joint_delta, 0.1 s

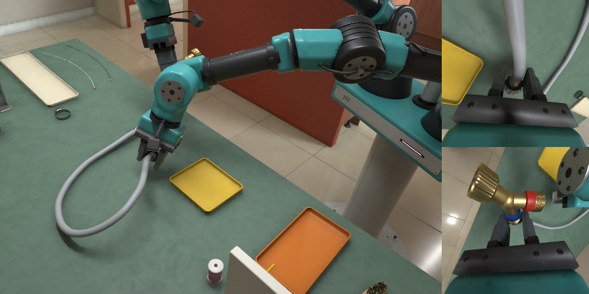R joints -2 54 54 5 77 30, 770 -223 180, -9 42 -90, 48 81 33, 25. L joints -21 79 40 -34 52 85, 883 -38 53, 36 1 -93, 70 -67 26, 32. Camera 1038 581 617, -37 -67 -64, -90 43 6

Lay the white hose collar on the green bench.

R500498502490489499475 L503513491497494500468
